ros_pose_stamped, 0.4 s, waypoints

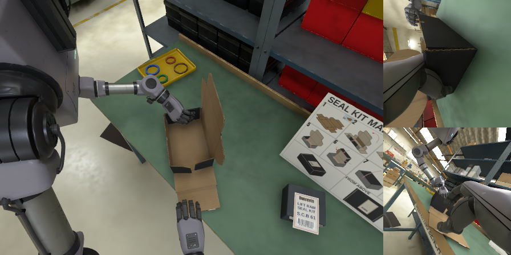R 238 -300 61, 7 72 -69, 7 69 72, 50, tips 15 14 124, 23 79 125, 5 79 126, -14 79 121, -35 80 110. L 356 99 30, 72 2 -69, 3 100 6, 4, tips 12 -37 123, 21 -55 124, 5 -56 124, -12 -56 122, -30 -54 109. Base. Camera 275 -452 841, 8 52 -85, 96 -26 -6
right_pose: {position: {x: 0.2378, y: -0.2998, z: 0.0606}, orientation: {x: 0.044, y: 0.919, z: 0.392, w: 0.021}}
right_gripper: {position: 0.0504}
right_thumb: {thumb_x: 0.0149, thumb_y: 0.0138, thumb_z: 0.1244}
right_index: {index_x: 0.0234, index_y: 0.0792, index_z: 0.1253}
right_middle: {middle_x: 0.0050, middle_y: 0.0793, middle_z: 0.1255}
right_ring: {ring_x: -0.0137, ring_y: 0.0791, ring_z: 0.1214}
right_little: {little_x: -0.0350, little_y: 0.0800, little_z: 0.1095}
left_pose: {position: {x: 0.3560, y: 0.0994, z: 0.0301}, orientation: {x: 0.025, y: 0.919, z: 0.022, w: 0.393}}
left_gripper: {position: 0.0036}
left_thumb: {thumb_x: 0.0120, thumb_y: -0.0370, thumb_z: 0.1233}
left_index: {index_x: 0.0212, index_y: -0.0553, index_z: 0.1243}
left_middle: {middle_x: 0.0050, middle_y: -0.0560, middle_z: 0.1240}
left_ring: {ring_x: -0.0115, ring_y: -0.0558, ring_z: 0.1215}
left_little: {little_x: -0.0296, little_y: -0.0543, little_z: 0.1091}
base: {forward: 0.0000, left: 0.0000, turn_left: 0.000}

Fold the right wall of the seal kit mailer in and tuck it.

right_pose: {position: {x: 0.2377, y: -0.2990, z: 0.0453}, orientation: {x: 0.044, y: 0.920, z: 0.390, w: 0.020}}
right_gripper: {position: 0.0503}
right_thumb: {thumb_x: 0.0153, thumb_y: 0.0134, thumb_z: 0.1244}
right_index: {index_x: 0.0232, index_y: 0.0789, index_z: 0.1253}
right_middle: {middle_x: 0.0050, middle_y: 0.0794, middle_z: 0.1255}
right_ring: {ring_x: -0.0138, ring_y: 0.0793, ring_z: 0.1214}
right_little: {little_x: -0.0351, little_y: 0.0801, little_z: 0.1095}
left_pose: {position: {x: 0.3553, y: 0.0997, z: 0.0234}, orientation: {x: 0.027, y: 0.916, z: 0.021, w: 0.400}}
left_gripper: {position: 0.0000}
left_thumb: {thumb_x: 0.0192, thumb_y: -0.0681, thumb_z: 0.1084}
left_index: {index_x: 0.0202, index_y: -0.0405, index_z: 0.1181}
left_middle: {middle_x: 0.0050, middle_y: -0.0500, middle_z: 0.1210}
left_ring: {ring_x: -0.0115, ring_y: -0.0505, ring_z: 0.1198}
left_little: {little_x: -0.0298, little_y: -0.0522, little_z: 0.1085}
